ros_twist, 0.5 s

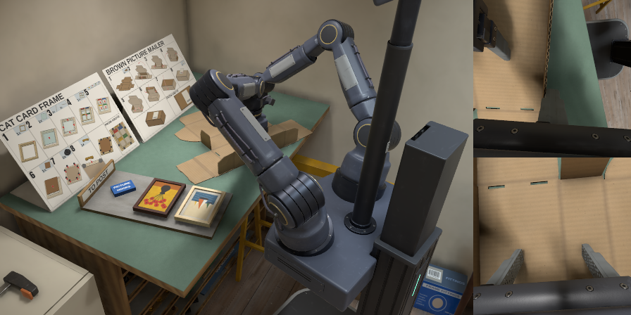R 540 -126 898, 8 40 -91, 98 -18 0, 89. L 422 -52 951, -7 1 -100, -98 18 7, 0. Base. Camera -394 897 1803, 56 -59 -58, -73 -68 0

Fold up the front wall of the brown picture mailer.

right_twist: {linear: {x: 0.000, y: 0.000, z: 0.000}, angular: {x: 0.00, y: 0.00, z: 0.00}}
right_gripper: {position: 0.090}
left_twist: {linear: {x: 0.061, y: -0.011, z: -0.033}, angular: {x: -0.02, y: -0.08, z: -0.01}}
left_gripper: {position: 0.000}
cmd_vel: {linear: {x: 0.000, y: 0.000}, angular: {z: 0.000}}
